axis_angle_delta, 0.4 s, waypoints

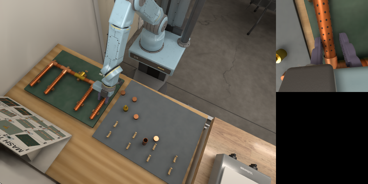R 571 -31 36, 42 -1 -91, -1 -100 1, 32. Base. Camera 873 254 883, -45 -17 -88, -46 89 7

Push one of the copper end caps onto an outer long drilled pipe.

position: 0.1 0.0 0.1
